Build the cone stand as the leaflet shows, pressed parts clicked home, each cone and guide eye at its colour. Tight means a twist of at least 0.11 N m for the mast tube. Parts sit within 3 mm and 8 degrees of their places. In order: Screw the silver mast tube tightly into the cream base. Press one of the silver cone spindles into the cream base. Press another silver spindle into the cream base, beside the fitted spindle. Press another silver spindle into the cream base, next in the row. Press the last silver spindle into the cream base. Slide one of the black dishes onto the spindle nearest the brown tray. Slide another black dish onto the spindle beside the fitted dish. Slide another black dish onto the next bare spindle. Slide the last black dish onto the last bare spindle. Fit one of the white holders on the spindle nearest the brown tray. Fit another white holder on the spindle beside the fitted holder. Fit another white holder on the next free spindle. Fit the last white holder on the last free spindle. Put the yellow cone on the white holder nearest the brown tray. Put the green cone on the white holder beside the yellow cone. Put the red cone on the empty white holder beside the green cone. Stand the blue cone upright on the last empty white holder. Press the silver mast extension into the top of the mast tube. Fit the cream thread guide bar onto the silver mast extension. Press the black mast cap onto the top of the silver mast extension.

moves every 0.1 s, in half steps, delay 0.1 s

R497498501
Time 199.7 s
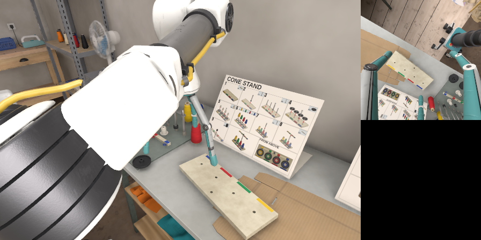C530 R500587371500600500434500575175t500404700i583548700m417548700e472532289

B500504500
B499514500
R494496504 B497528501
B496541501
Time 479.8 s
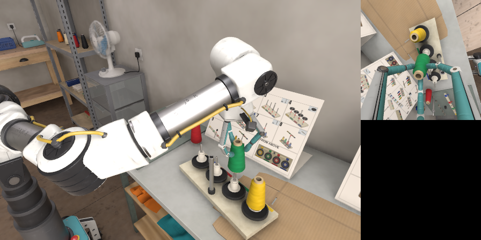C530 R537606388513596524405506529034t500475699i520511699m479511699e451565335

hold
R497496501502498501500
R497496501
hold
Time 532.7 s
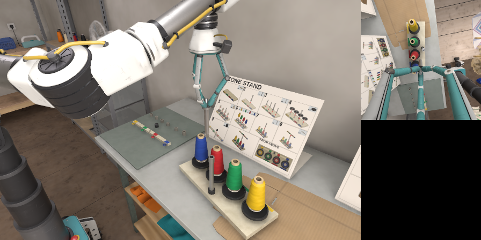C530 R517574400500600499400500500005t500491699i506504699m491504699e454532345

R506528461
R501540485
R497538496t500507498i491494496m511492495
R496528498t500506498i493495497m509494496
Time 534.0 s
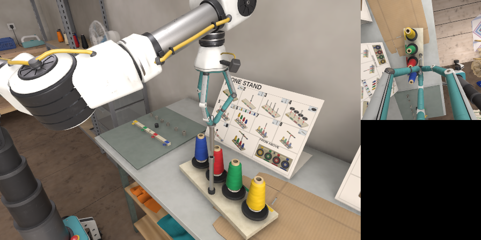C530 R520582391500600499400500500005t500490699i507504699m491504699e451533338

R494504499
R496506500502500501500
R497506501
hold
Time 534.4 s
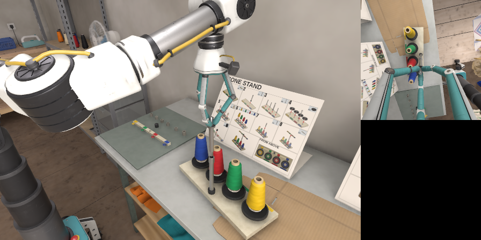C530 R519584391501600500400501499005t500490699i507504699m491504699e450533337

R496500500
hold
hold
hold
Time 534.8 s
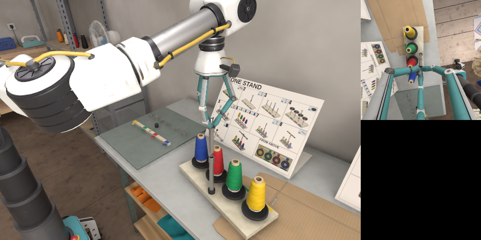C530 R519585391500600500400500499005t500490699i507504699m491504699e450533337

R496500500
R496504498
R496508498
R496508498
hold
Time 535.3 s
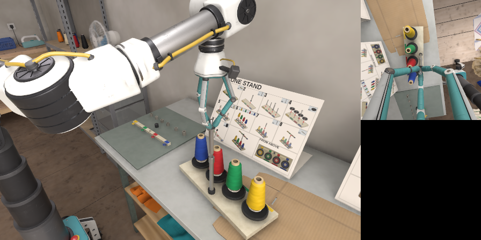C530 R519586391500600500400500499005t500490699i507504699m491504699e450534337

hold
hold
R497504501
R497514501
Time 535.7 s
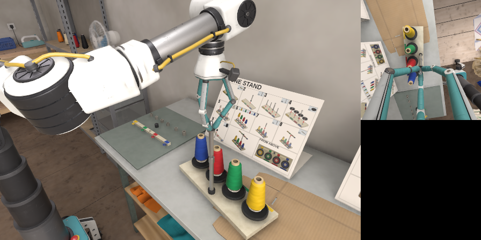C530 R519587391500600501400500499005t500490699i507504699m491504699e450534337

R496520500
R496522500
R496522500
R496524500i492495496m509493496
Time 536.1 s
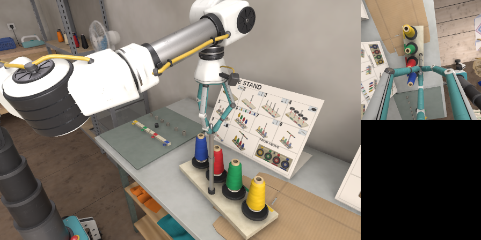C530 R519589391500600501400500499005t500490699i507504699m492504699e449534336

R498524499t500507498i490494496m510492496
Rt500510497i489494495m513494495
Ri488493496m513493495
hold
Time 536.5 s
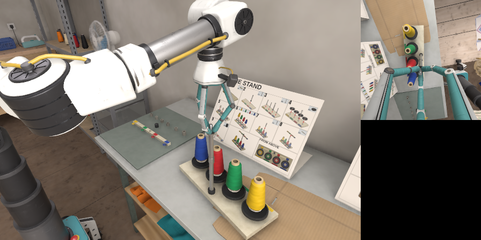C530 R519590391501600501400501500005t500490698i507504698m492504698e449535336

R498522499
hold
R498518499
R498508499
R498498499
R498490499
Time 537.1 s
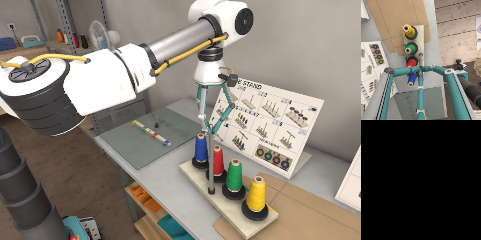C530 R519590391501600501400501500004t500490698i506504698m492504698e449535336

R496486500
Ri488493495
Rt500507498i492495497m510495497
Rt500508498i491495496m511494496
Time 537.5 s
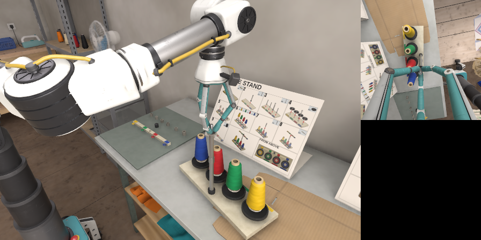C530 R519589391500600500400500499005t500491699i506504699m491505699e450534337

Rt500509497i489494495m513493495
Rt500510496i488493494m514492494
Rt500508497i491495496m510494496
Rt500503499i497498499m503498499
Rt500499500i501500500m499500500
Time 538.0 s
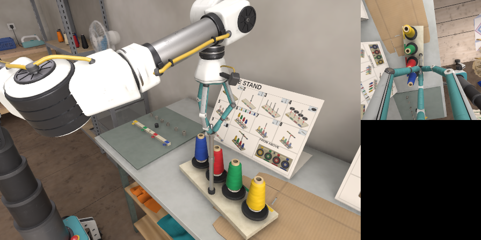C530 R519589391500600500400500499005t500490699i507504699m491505699e449534336

Rt500499500i501501500m499501500
Rt500498500i502501500m499501500
Rt500498500i502501500m498501500
Rt500495500i506503500m495503500
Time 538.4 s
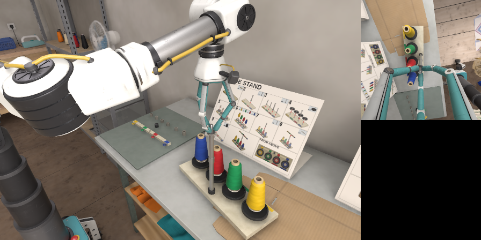C530 R519588391500600501400500500010t500487699i508505699m490506700e449534336

Rt500490500i511506500m491506500
Rt500485500i514508500m487508500
Rt500488500i512507500m489507500
Rt500493500
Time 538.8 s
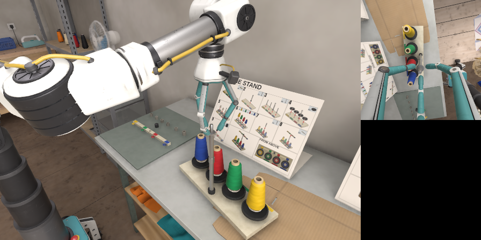C530 R519588391500600501400500499038t500474699i521512699m478513700e449534336

hold
R497494501
R497480501
R497462501
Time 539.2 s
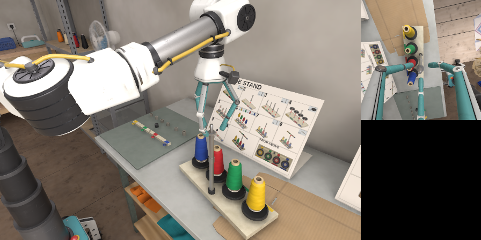C530 R519588391500600500400500499047t500470699i526515699m474515700e450534336

R495440502
R492428507
R481440526500502500500
R469468547498506499500
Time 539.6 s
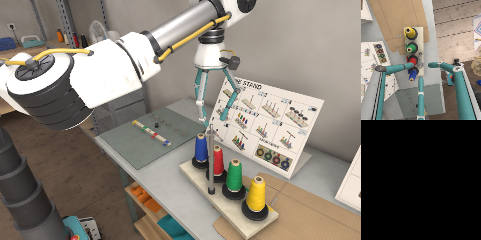C530 R519579391500600501400500500047t500470699i526515699m474515700e451533338

R456504570498508499500
R446532585500508500500
R439550595500508500500
R435558599500508500500
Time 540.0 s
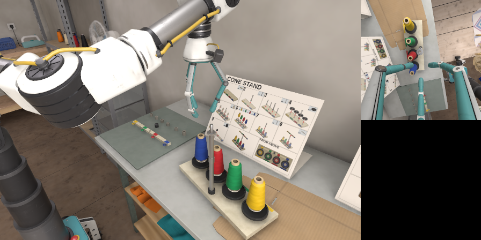C530 R512580403501600500400501504047t500470699i526515699m474515700e452534341

R433560603500510500500
R433562603502510501500
R435560604502510501500e516526541
R435562604502510501500
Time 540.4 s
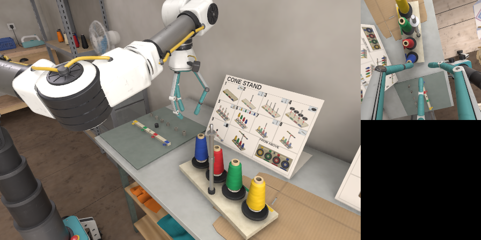C530 R501591420501600500400501510047t500470699i526515699m474515700e454539346

R435560604502510501500
R435560604500510500500
R435560604500508500500
R433562603500508500500
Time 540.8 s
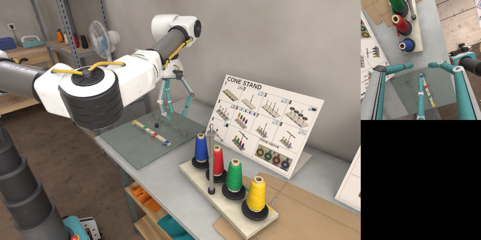C530 R490602438501600500401501516047t500470699i526515699m474515700e457544356

R435562604502510501500
R435560604502510501500
R435560604500510500500
R435562604500510500500
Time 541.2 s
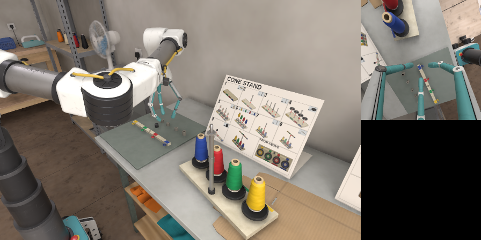C530 R479613456500600500402500521047t500470699i526515699m474515700e459551369

R435562602500510500500
R434562601500510500500
R434560601501508498500
R435560602501508498500
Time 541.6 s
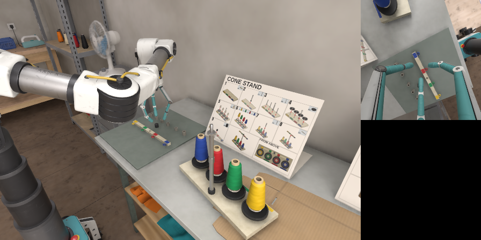C530 R469624474500600499404500527047t500470699i526515699m474515700e459558385

R439558595501508498500
R447556583502508501500
R461554559502506501500
R476552535
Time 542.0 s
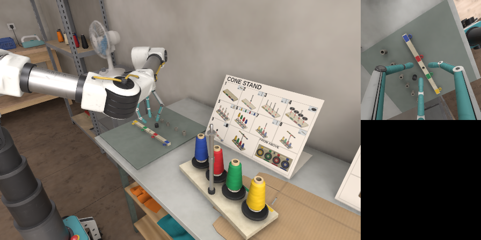C530 R459635490500600499405500531047t500470699i526515699m474515700e456565400

R489542514501502498500
R494532504
R497522501
R498514499
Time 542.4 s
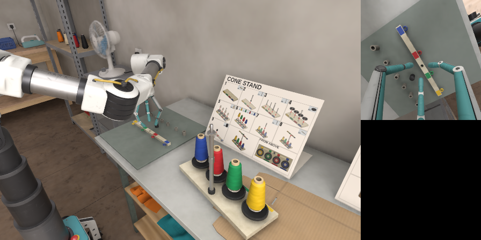C530 R457642493500600499405500532047t500470699i526515699m474515700e453568404

hold
hold
hold
hold
R495508502
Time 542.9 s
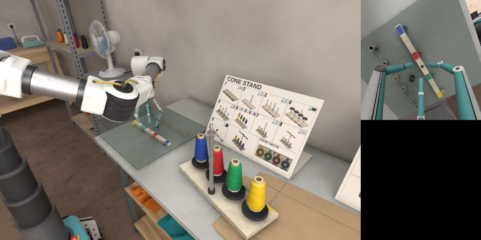C530 R457643493500600500405501532047t500470699i526515699m474515700e453569404

R491520505502500501500
R489534504
R492538503
R495538502
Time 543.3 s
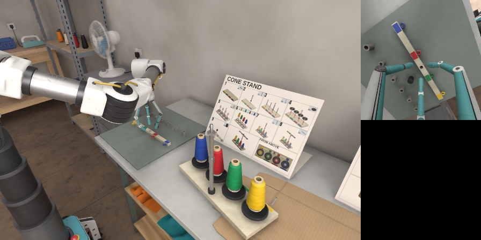C530 R456648493500600500405500532047t500470699i526515699m474515700e452571404

R497532501
R497520501
R496508500
hold
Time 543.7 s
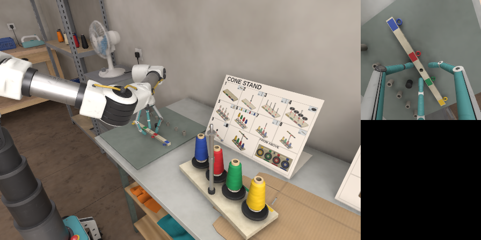C530 R456653493500600500405500532047t500470699i526515699m474515700e451573404

hold
hold
Ri498499501
Ri496498500
hold
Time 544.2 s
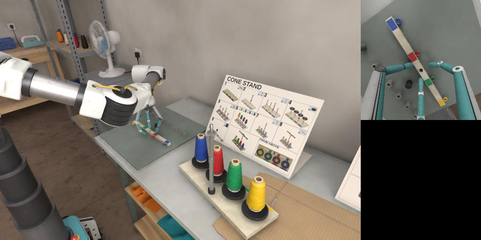C530 R456653493500600500405500532047t500470699i525514700m474515700e451573404

Ri495497500
Ri496498500
Ri496498500
Ri495497499
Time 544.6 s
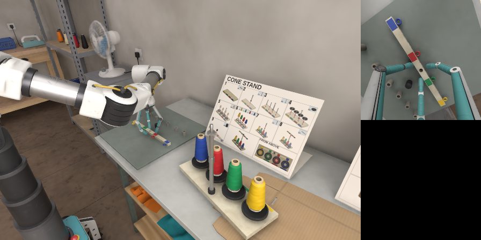C530 R456653493500600500405500532042t500470699i519511700m474515700e451573404

hold
Ri496497499
Ri496498500
Ri496498500
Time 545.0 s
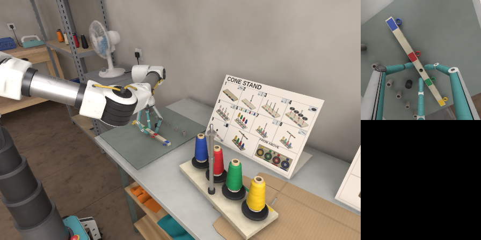C530 R456653493500600500405500532039t500470699i515508699m474515700e451573404

Ri496498500
Ri495497499
Ri495497498
hold
hold
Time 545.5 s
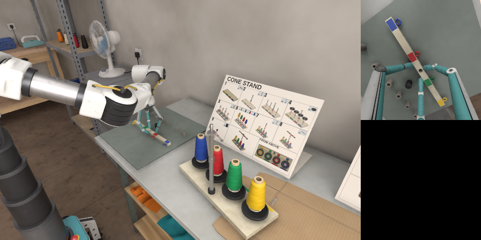C530 R456653493500600500405500532036t500469699i511507699m473515700e451573404

R499498502i497498499
hold
hold
hold
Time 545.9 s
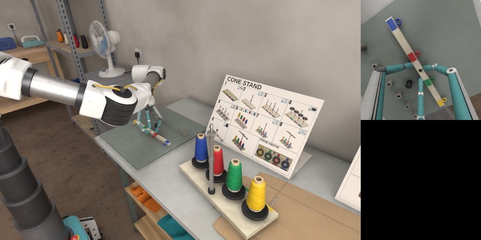C530 R456653493500600500405500532037t500469699i511506698m473515700e451573404

R497482501
R498466499
R498446499
R499438497500498500500
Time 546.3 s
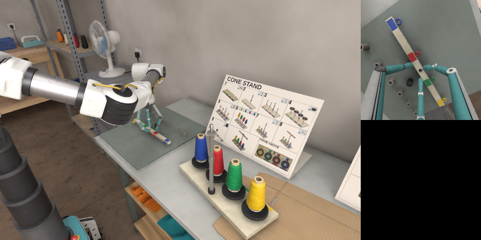C530 R456649493500600500405500532037t500469699i511506698m473515700e452571404

R502434492500496500500
R507434486500488500500
R514436471498474499500
R523436458498460499500
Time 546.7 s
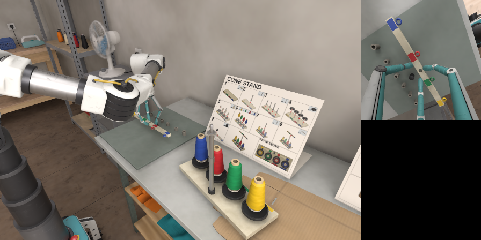C530 R457639492500600501404500528037t500469699i511506698m473515700e454568403

R531436444500448500500
R535436437499442502500
R539434432499440502500
R539434432498438499500
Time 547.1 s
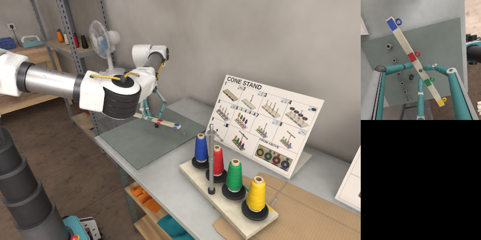C530 R463629483500600501400500498037t500469699i511506698m473515700e457562395

R539434432500438500500
R538434434500438500500
R537434431500440500500
R539432432498440499500
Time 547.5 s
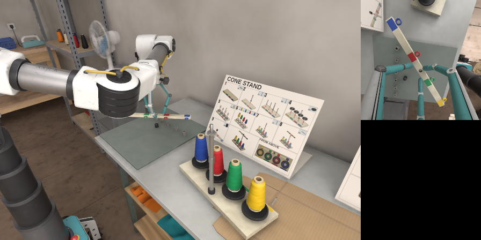C530 R470618471500600500407500462037t500469699i511506698m473515700e460555384

R537434431498438499500
R539434432498438499500
R537434431499438502500
R539434432499438502500
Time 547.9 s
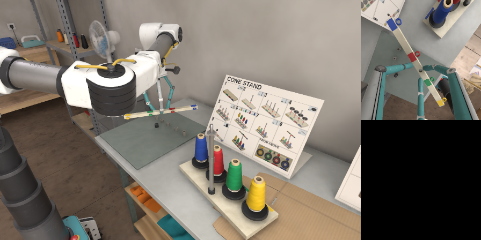C530 R479606457500600500430500428037t500469699i511506698m473515700e461546371

R539432432499438502500
R539434432498438499500
R539432432498440499500
R537434431498440499500
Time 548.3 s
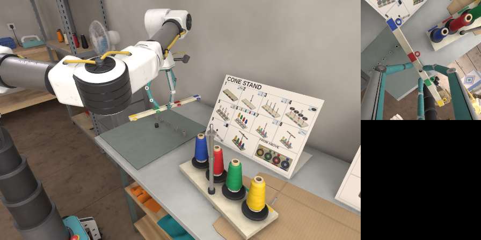C530 R485596447500600500457499410037t500469699i511506698m473515700e460542365

R536434433500438500500
R537436431500438500500
R539438432500438500500
R541442429498438499500
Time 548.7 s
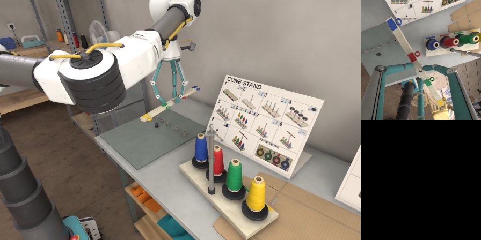C530 R493584434500600500496500400037t500469699i511506698m473515700e458536356

R542450427498438499500
R543458423498438499500
R544466421500438500500
R546474418500438500500
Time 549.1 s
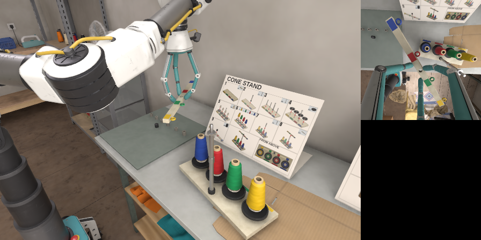C530 R500577423500600499528499404037t500469699i511506698m473515700e457533351

R547480416498438499500
R548484414498438499500
R548486414498438499500
R548488414498440499500
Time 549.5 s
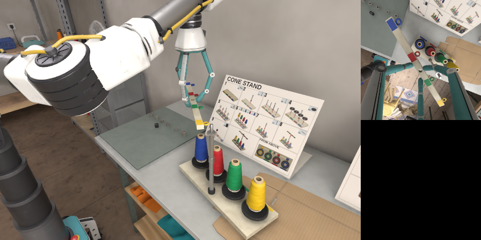C530 R509574408500600499561499421037t500469699i511506698m473515700e454531345

R545490420500442500500
R541494429498446499500
R530508448498460499500
R518522467498474499500
